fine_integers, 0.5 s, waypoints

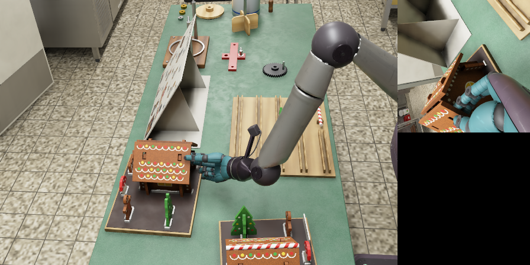R 694 1 138, 100 -7 6, 0 -67 -74, 2, tips 15 37 125, 25 54 126, 7 55 124, -10 43 56, -22 42 51. Base. Camera 521 968 1058, 11 -76 -64, -99 -10 -6
69432,64,13800,-16534,8068,-18175,217,1507,3693,12457,2477,5360,12609,676,5459,12397,-1009,4337,5565,-2209,4203,5054,0,0,0

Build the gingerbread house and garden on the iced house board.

69446,-414,13219,-16617,7905,-18173,0,2213,6623,11131,2087,4022,12047,546,4373,11822,-1020,4360,5553,-2156,4161,5085,1,-2,1
